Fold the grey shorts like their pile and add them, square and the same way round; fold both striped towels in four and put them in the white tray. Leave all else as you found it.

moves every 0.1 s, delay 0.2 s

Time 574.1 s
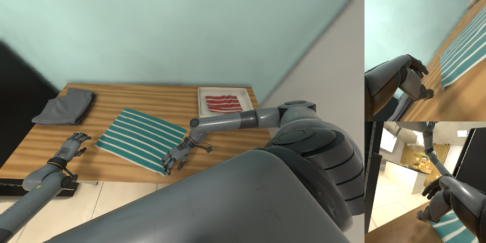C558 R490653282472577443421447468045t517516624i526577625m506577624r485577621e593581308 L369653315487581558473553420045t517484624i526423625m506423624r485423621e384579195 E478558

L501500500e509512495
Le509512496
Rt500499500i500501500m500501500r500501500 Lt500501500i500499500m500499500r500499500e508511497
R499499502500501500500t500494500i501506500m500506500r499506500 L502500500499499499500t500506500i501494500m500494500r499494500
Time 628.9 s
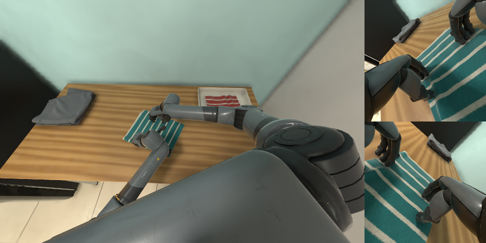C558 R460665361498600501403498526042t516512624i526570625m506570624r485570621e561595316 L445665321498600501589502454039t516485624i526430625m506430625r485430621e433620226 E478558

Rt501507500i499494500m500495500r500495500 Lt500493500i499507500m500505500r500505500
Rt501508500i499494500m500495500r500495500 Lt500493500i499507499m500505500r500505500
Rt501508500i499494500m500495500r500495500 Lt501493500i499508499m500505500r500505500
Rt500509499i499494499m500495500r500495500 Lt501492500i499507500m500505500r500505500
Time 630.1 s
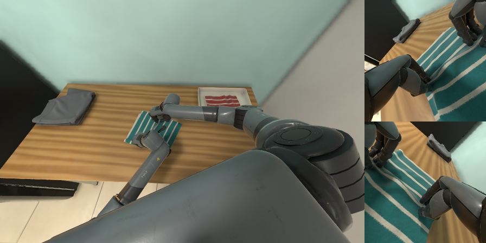C558 R460665361497600501403497526009t516526624i524550625m506553625r487553621e561595316 L445665321498600501589502454005t516470625i524451624m506446625r487447621e433620226 E478558

Rt503527491i499486494m500493496 Lt504464486i499515493m500508494
Rt505539482i498479489m500490493 Lt506454478i498521489m500511493
Rt506540479i498478488m500489493 Lm500512493
Rt506540479m500488493 Li498522488
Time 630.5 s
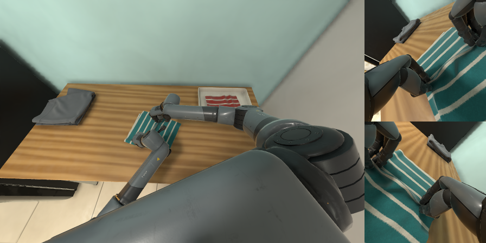C558 R460665361497600501403497525000t517533624i523547624m506550625r487548621e561595316 L445665321498600501589503454002t516469624i524452624m506448625r487452621e433620225 E478558

Ri498477487 Lt507459478i498524487m500513493
Rm500487493 Lm500514493
Rt506540479
hold
hold
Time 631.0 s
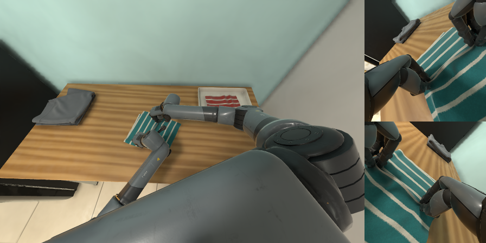C558 R460665360497600501403497525000t516534623i524548624m506550625r487548621e561595316 L445665321498600501589503454000t515465624i524451624m506448625r487452621e433620225 E478558

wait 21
R500498500500500498500i498477488 L499498499499499499500
R500494500t504529487i499488493m500495496r499507501 L499494499499499498500t506470486i499513493m500505496r499493501
R499494501499500499500t502504498i501512502m500513500r498518502 L499495500t503496498i501488502m500487500r498482502
Rt501482501i502526502m500524501r498528502 Lt502518500i503471502m500478500r498474501
R500499500t500476501i503530500m500529500r498526499 L500499500t502525501i503473500m500474500r498474499
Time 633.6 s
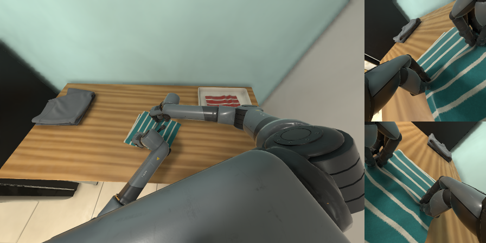C558 R460664360499600501403499526000t516534623i524548624m506550625r487549621e562595316 L445664320499600501589501455000t515465623i524451624m506448625r487451621e434620225 E478558

Rm500521500 Lt500526501m500481500
R499500500t500489500m500510499 L499500501t500512500i501491498m500491500
Rt500497500 Lt500503500
R499500500 L499500500t500499500i500498500
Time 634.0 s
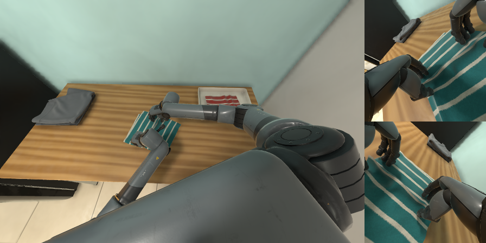C558 R460663360499600500403499526048t517515624i526578625m506580625r485579621e561594316 L445663320499600500589501455049t517486624i526423625m506420625r485421621e433620225 E478558

L499499500
R499499500
hold
L499500500
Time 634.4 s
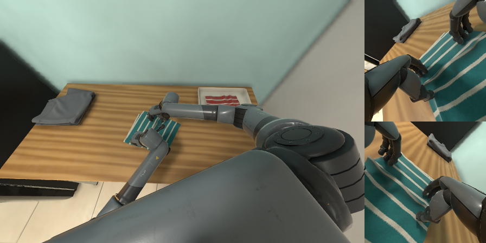C558 R460663360499600500403499526051t517513624i527580624m506580624r484580621e561594317 L444663321499600500589501455051t517487624i527420625m506420625r484420621e433620225 E478558

R499500501
hold
L499500500
hold
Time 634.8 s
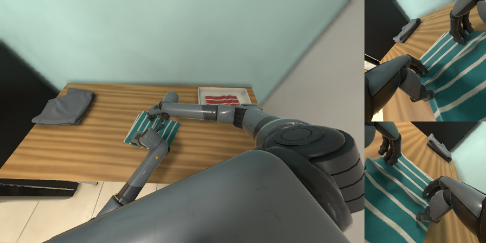C558 R459663360499600500403499526051t517513624i527580624m506580624r484580621e561594317 L444663321499600500589501455051t517487624i527420625m506420625r484420621e433620225 E478558

R499499500
L500499501
hold
L500500500
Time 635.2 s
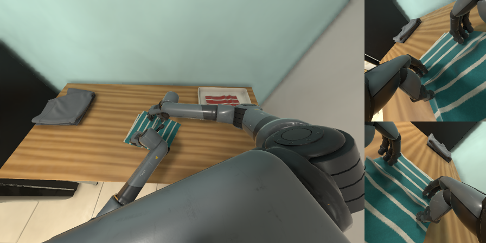C558 R459663361499600500403499526051t517513624i527580624m506580624r484580621e560594317 L444663321499600500589501455051t517487624i527420625m506420625r484420621e433619225 E478558

hold
Rt500504500i500497500m500498500r500497500 Lt500497500i500503500m500503500r500503500
R499500500t500505499i500498500m500499500r500496500 L499500500t500495500m500502500r500504500
R498500501t501518497i499491499m500495499 L498500501t501482498i499509499m500505499
R497501501500500499500t500502500i500498500m500497500 L498501502t500499500i500501500m500501500
